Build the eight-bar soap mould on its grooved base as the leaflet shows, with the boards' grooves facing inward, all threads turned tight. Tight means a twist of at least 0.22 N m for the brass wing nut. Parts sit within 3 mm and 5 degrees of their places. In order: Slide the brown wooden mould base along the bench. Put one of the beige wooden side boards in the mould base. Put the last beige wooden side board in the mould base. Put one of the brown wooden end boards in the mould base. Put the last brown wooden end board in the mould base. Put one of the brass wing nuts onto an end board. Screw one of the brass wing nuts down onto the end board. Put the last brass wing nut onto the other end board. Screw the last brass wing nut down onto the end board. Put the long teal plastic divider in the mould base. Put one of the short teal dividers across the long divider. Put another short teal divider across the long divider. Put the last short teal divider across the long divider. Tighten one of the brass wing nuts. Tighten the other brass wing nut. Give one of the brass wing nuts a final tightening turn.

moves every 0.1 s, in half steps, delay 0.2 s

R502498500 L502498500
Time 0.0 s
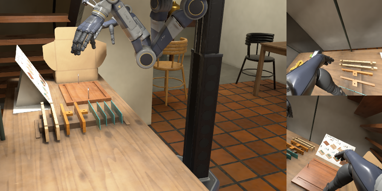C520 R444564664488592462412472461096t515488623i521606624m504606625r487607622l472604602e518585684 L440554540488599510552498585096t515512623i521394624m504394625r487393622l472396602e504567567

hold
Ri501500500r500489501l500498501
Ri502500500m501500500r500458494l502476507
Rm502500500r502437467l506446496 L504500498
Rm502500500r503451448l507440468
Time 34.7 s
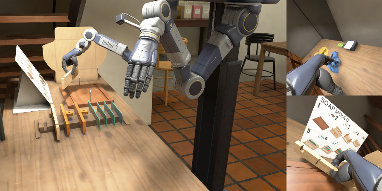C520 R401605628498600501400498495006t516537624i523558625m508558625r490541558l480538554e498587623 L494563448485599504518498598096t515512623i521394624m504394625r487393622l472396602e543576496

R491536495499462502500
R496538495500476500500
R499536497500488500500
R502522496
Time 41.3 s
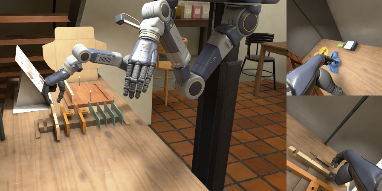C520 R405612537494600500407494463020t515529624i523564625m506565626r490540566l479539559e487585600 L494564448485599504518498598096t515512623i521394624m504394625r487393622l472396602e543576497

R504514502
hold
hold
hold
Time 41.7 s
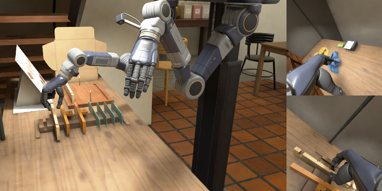C520 R406617534500600500407500463020t515529624i523564625m506565626r490540566l479539559e485583598 L494563448485599504518498598096t515512623i521394624m504394625r487393622l472396602e544576497

R501506498
R501514498
R501520498
R503522499498500499500
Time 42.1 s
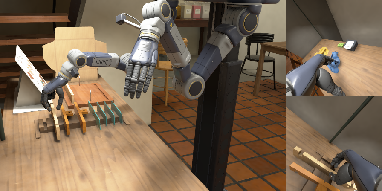C520 R405618534499600500407499463020t515529624i523564625m506565626r490540566l479539559e485584598 L494563448485599504518498598096t515512623i521394624m504394625r487393622l472396602e544576497

R503522499
R502520501
R500514500
R502510501
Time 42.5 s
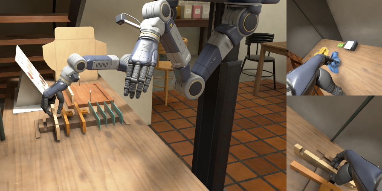C520 R406624533500600500407500463020t515529624i523564625m506565626r490540566l479539559e486584597 L494563448485599504518498598096t515512623i521394624m504394625r487393622l472396602e543576496

hold
hold
hold
Rt500504500i500495500m500494500
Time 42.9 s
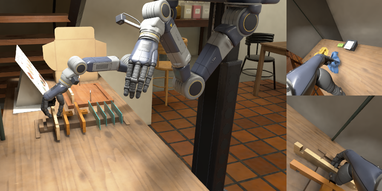C520 R405626533500600499407500463020t515529624i523564625m506565626r490540566l479539559e487585597 L494563448485599504518498598096t515512623i521394624m504394625r487393622l472396602e543576497

hold
Rt500504500i500495500m500494500
Rt500504500i500495500m500494499
Rt500504500i500495500m500494499
Rt500499500m500500499
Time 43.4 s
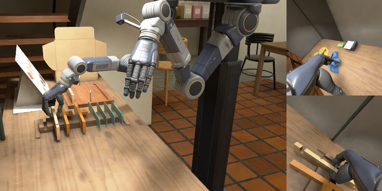C520 R405626533500600499407500463011t515533624i523559625m506559626r490540566l479539559e487585597 L494563448485599504518498598096t515512623i521394624m504394625r487393622l472396602e543576497

Rt501512496i499495498m500495497r500500499l500500499
Rt503525490i498490495m499489494r500500497l500500498
Rt504533485i497486493m499485493l501500497
Rt504531486r500500497
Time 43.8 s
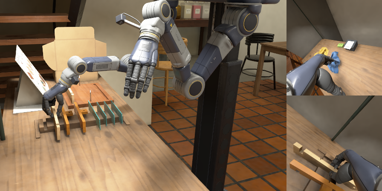C520 R405626533500600499407500463008t515534624i524556626m506557625r490540565l479539559e487585597 L494563448485599504518498598096t515512623i521394624m504394625r487393622l472396602e543576497

Rr500500497l501501497
Ri497485494m498485492r500500497
Rr500500497l500500498
Rr500500497l500500498
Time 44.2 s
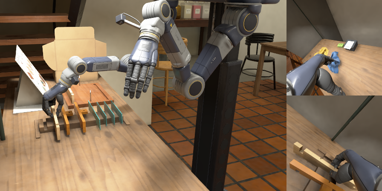C520 R405626533500600499407500463006t515535624i523556625m508556625r491540561l479539555e487585597 L494563448485599504518498598096t515512623i521394624m504394625r487393622l472396602e543576497

hold
Rl501499501
hold
hold
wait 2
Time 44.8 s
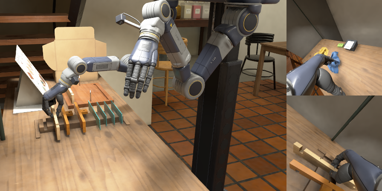C520 R405626533500600499407500463006t515535624i522556625m510556625r491540558l479539554e487585597 L494563448485599504518498598096t515512623i521394624m504394625r487393622l472396602e543576497

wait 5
R503474499
R504450502
R510428515500500504500
R519418533501500512500e510508524
R536436565499500522500
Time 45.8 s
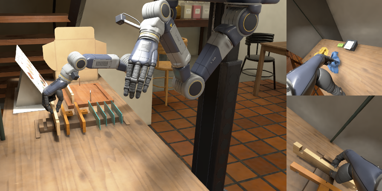C520 R406619534499600499407499463006t515535624i522556625m510556625r491540558l479539554e486584597 L494563448485599504518498598096t515512623i521394624m504394625r487393622l472396602e543576497

R552462594497498530500
R561476606497498535500
R562480608499500536500
R562484608499500536500
